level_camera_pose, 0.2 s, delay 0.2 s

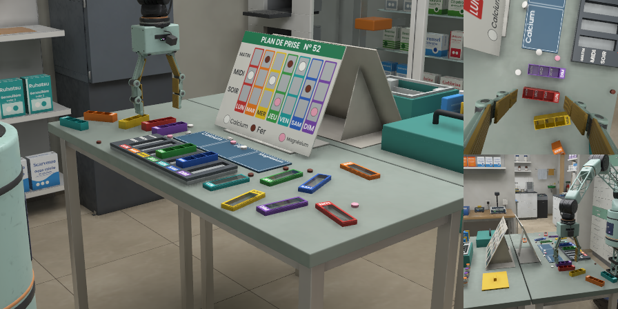R -225 476 2013, 0 100 -1, -80 -1 -61, 118. Base. Camera 546, 0 30 95, 100 1 0
R444619753500600499420499439118 B500500500

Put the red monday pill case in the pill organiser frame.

R444621753500600500420500439118
